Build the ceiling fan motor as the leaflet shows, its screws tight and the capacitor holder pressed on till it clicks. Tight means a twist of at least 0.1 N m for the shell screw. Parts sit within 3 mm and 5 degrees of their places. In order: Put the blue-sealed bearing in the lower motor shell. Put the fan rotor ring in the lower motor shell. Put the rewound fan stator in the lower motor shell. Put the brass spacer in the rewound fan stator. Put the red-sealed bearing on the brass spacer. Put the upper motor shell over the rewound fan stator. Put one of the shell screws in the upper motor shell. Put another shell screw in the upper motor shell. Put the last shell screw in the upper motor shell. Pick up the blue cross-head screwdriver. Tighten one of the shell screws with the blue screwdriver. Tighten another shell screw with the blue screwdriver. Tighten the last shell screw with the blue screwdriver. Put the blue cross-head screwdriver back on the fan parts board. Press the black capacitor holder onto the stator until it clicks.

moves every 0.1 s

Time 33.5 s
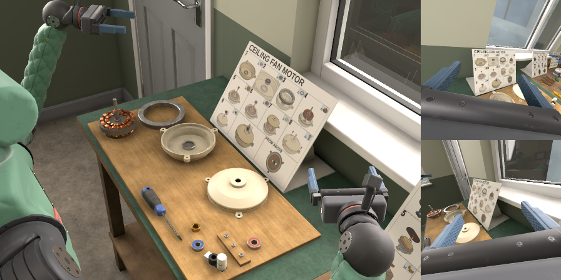C537 R563662438503507600600494497110e511743306 L436647593599507492492497400110e323754603

R499499499 L499499499
B496501500
B486505500
R497497499 B473510500
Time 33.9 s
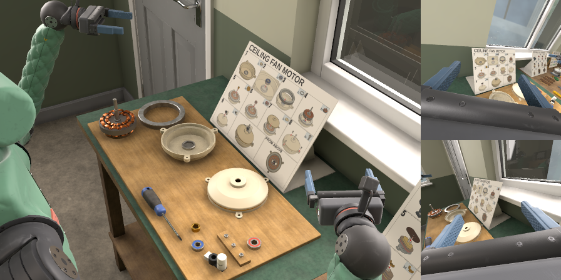C537 R560662437503507600600495497110e508743306 L433647593599507492492497400110e320754602

B461514501
L495498500 B451518501
B446520501
B442521501
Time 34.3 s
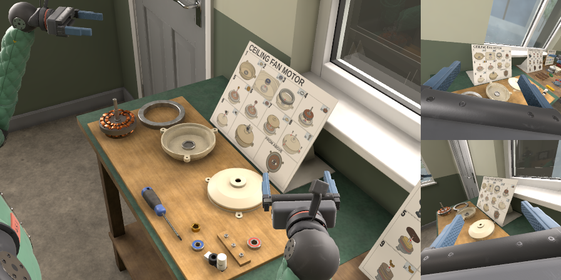C537 R537662434503507600600494498110e488743302 L409647589599507492492497400110e300754598

B444520501
B450518501
B459514501
B472510500
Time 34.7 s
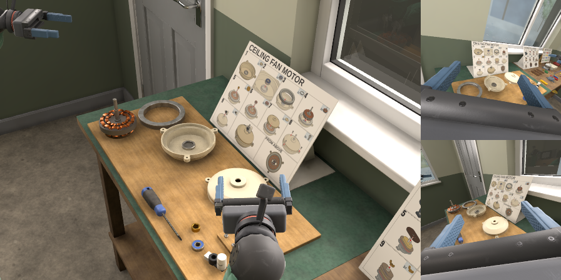C537 R516661431503507600600494498110e467743299 L388647586599507492492497400110e278754594

B485506500
hold
hold
hold
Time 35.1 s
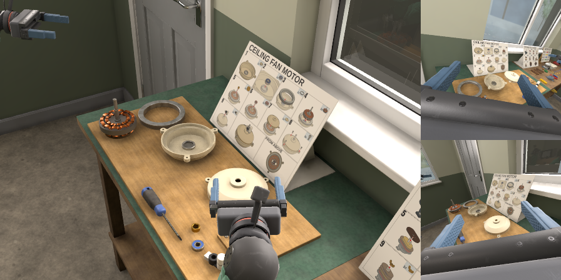C537 R515662431503507600600494498110e463743299 L387648586599507492492497400110e273754594

hold
hold
hold
hold
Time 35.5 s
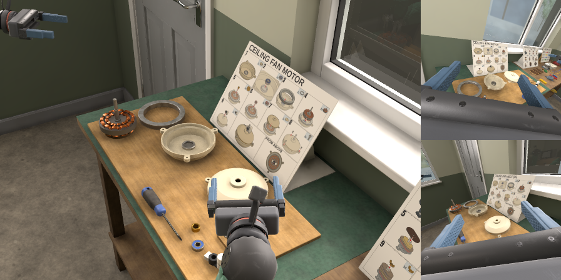C537 R514662431503507600600494498110e463743299 L387647585599507492492497400110e273754594

hold
R498499500
R497499501
R497499503499500500500
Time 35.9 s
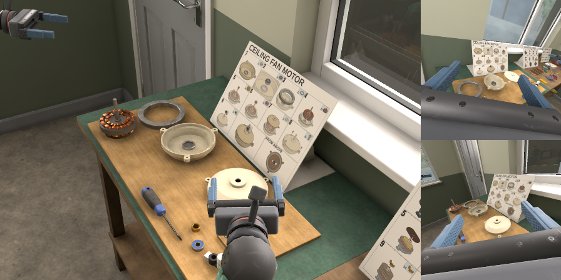C537 R514662431503507600600494498110e463743299 L387647585599507492492497400110e273754594

R496499506498499500500
R495500508498499501500
R494501510498499501500
R493501512497499501500
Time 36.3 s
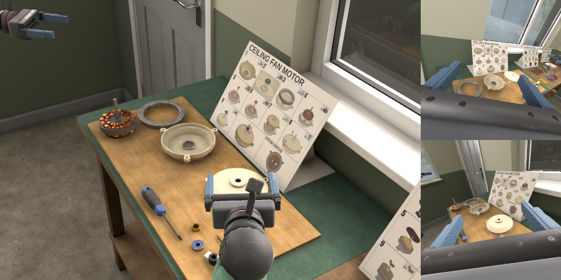C537 R512663435501511599600495500110e465741299 L387647585599507492492497400110e273754594

R493500513497499500500
R491502514497499501500
R490503515496499501500
R490503516495499501500e510488505
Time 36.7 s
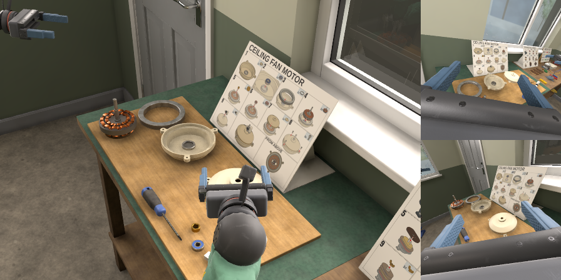C537 R509664442499516599600497501110e468737301 L387647585599507492492497400110e273754594

R489503517495499501500e511486505
R488504517495499501500e511487506
R487506518495499501500e511487506
R487506518494499501500e511485506
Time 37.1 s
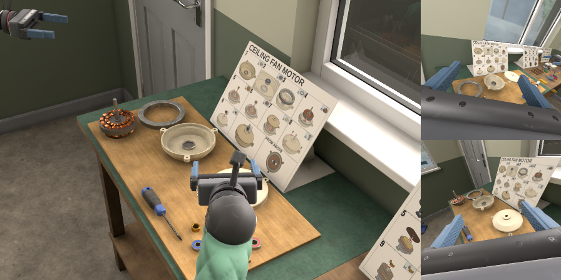C537 R504667450497524597600499503110e473731302 L387647585599507492492497400110e273754594

R487508517494499501500e510484505
R487508516494500501500e510484506
R486509516493500501500e511483506
R487510515492500501500e511481506
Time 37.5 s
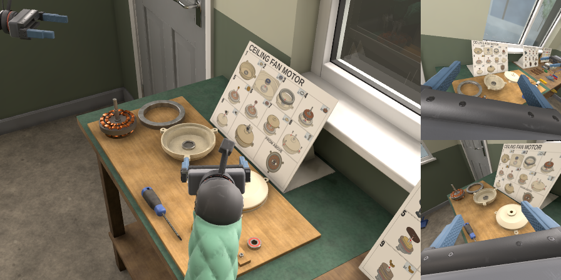C537 R498671458496533594600501504110e477723304 L387647585599507492492497400110e273754594

R488511514493501501500e509481504
R488512512493502501500e508481503
R488513511492502501500e509480505
R489513509492502501500e508480504
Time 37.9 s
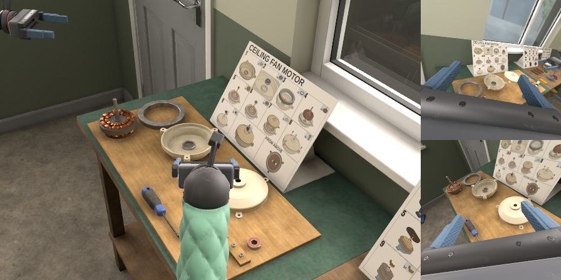C537 R494676463498543590600502501110e480714305 L387647585599507492492497400110e273754594

R490513507493502501500e506480502
R491514505493503501500e505479501
R492515504493503500500e505479502
R493516503492504500500e505480502
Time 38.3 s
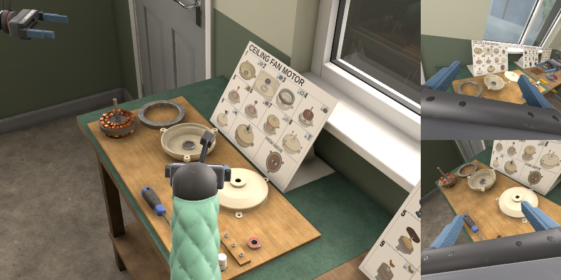C537 R490684466502553585600503496110e482704304 L387647585599507492492497400110e273754594

R494515501493504500500e503479500
R495515499493504501500e502479498
R496515496493505501500e501481498
R497515496494505500500e501483499
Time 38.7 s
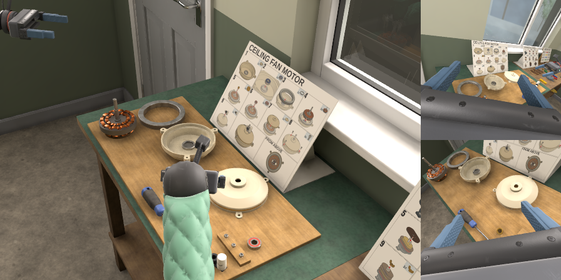C537 R488691466507562578599504489110e482695303 L387647585599507492492497400110e274754593

R498514495494505500500e501483500
R499514493494505500500e500485499
R499513492495505500500e499483497 Le501499500
R499514491495505500500e499484497
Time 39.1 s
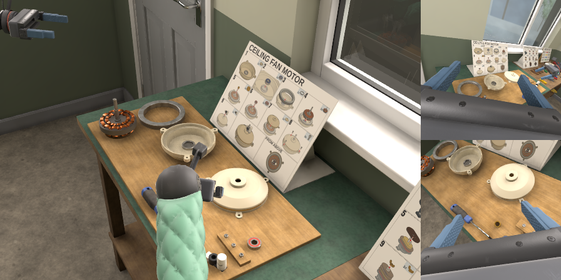C537 R488697464512568573598503481110e481688301 L387647585599507492492497400110e274754594

R500513491495505501500e497485498
R501511491496506501500e498486498 L499498499
R501510490496506500500e498487498
R501511490496505500500e498489497
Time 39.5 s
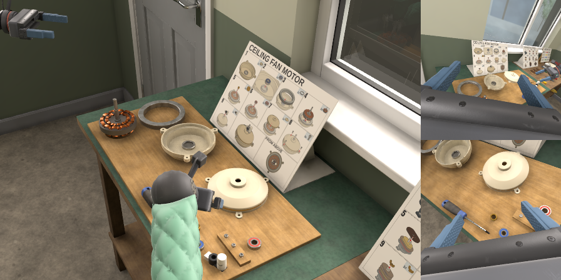C537 R489703460518572567596502473110e480681299 L387647585599507492492497400110e274754594

R501509490497505500500e497489496
R501508490497505500500e498493497
R501507491498504500500e498494498
R501507491498504500500e498491499
